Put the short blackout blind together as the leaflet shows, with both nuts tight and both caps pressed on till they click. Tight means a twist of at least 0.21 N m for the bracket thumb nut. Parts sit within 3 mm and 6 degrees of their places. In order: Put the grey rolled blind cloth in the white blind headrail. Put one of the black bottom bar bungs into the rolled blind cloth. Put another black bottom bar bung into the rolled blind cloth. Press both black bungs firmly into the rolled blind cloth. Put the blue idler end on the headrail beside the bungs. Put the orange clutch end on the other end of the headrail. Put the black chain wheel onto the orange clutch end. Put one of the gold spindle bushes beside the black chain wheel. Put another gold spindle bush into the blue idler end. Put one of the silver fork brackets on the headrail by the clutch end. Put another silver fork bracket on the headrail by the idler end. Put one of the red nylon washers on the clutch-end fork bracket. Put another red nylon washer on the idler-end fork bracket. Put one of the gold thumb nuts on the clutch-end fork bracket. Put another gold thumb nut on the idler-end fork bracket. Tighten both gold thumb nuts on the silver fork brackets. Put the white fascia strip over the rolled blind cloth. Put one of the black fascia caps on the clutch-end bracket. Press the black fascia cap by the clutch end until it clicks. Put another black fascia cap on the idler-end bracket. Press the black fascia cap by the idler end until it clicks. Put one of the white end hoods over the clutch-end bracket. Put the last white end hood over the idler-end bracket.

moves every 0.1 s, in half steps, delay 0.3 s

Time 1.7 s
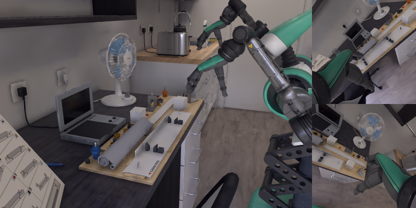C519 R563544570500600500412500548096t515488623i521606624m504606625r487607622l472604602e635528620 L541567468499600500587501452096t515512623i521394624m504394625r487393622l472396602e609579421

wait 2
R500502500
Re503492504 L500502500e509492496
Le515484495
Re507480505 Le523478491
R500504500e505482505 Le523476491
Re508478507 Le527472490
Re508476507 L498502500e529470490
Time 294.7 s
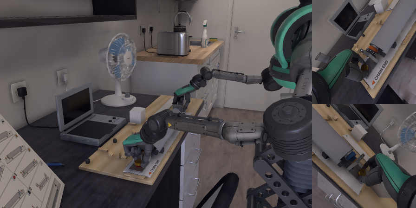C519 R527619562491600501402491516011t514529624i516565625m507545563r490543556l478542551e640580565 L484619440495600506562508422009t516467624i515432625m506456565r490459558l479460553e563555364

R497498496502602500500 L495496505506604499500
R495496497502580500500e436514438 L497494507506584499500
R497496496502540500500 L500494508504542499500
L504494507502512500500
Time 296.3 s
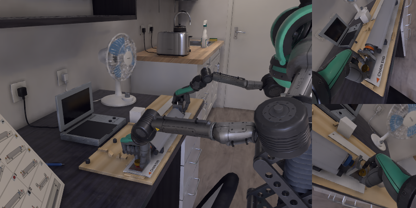C519 R527619562492600504406491534018t514525624i515570626m507545563r490543556l478542551e638586556 L483619440496600508547509412016t517472624i516428625m506455563r490459556l478459551e559556367

R504500507496414499500m499500506r500498506l500499504 L500500502496408503500m500500506r500501506l501501506
R500500508498402498500m499500506r500499504e454464534 L500498502496396503500t499501500m500500506l500501504
R498500509498394498500m500500502r500500504l501498504e427480513 L502500502496388501500r500500504l500501504
R496498503496390501500m500500502r500500502e405486497 L502500502496386501500r500500502
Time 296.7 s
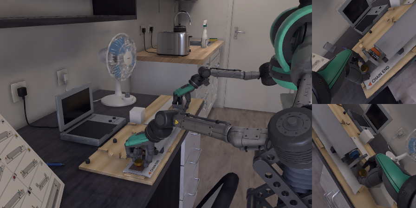C519 R527619562492600498402492480020t514523624i515571626m507545568r490542559l478541554e639575571 L484619441493600505586509450020t516477624i515429625m506456568r490460560l478460554e566561365

R498496500494418501500m500500502r500500502l501499503 L503500504496416501500
R500496498496460501500m500499503r500500502 L502500502498458500500i500502500
Rm500500502r500500502
Rm500500501r500499501
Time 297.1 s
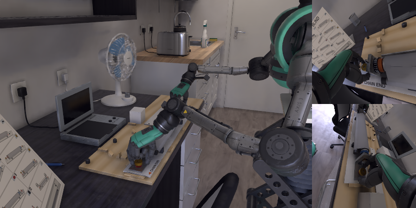C519 R527619562495600492441491420020t515523624i515571626m506544572r490541564l478539558e626569575 L484618442490600498597510522021t516477624i515427625m507457573r490460565l478461559e570578381

hold
Li501503500
hold
R500498500t500503500i499496499 Lt499498500i500501500m500500501r500500501
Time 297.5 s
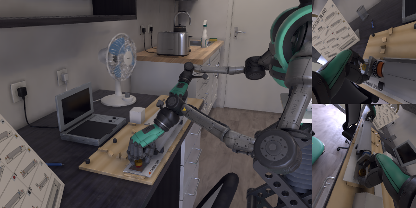C519 R527619562495599491448490415019t515523624i515571626m506544574r490540566l479539559e621569575 L484618441490599497594510532021t516477624i515428625m507457573r490460565l478461559e570581387

Rt500504500i499494499 Lt500496501
Rt500504500i500495500
Rt500504500i500501500 Lt500496500i500501500
Rt500503500 Lt500494500
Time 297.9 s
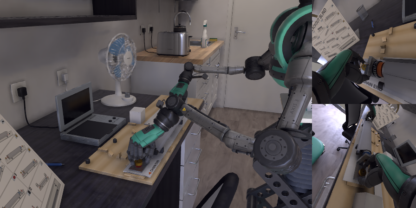C519 R527619562495599491448490415017t515524624i515569625m506544574r490540566l479539559e621569575 L484618441491599497594510532020t515476624i515428626m507457574r490460565l478461559e570581387

Rt500499500i500499500
Rt500504499i501492499m500500499 Lt500496500i500501500
Rt501510497i502486497m500500497r500500497l500501498 Lt500495500
Rt501515496i502483495l501500497 Lt500495500
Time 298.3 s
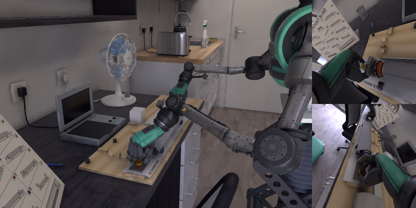C519 R527619562496599491448490415014t515528624i515569625m506544574r490540566l479539559e621569575 L484619441491600497594510532014t515471625i515427626m507457574r490460566l478461559e570581387

Rm500500497r500500497l501501497 Lt500495500
Rm500500497r500500497l501501498 Lt500497499i501506499
Rm500500497r500500497l500500498 Lt500492497i501512498m500500498r500499498l501499499
Rm500500497r500500497l500500498 L500500500t501486494i502518496m500500497r500500497l501499497
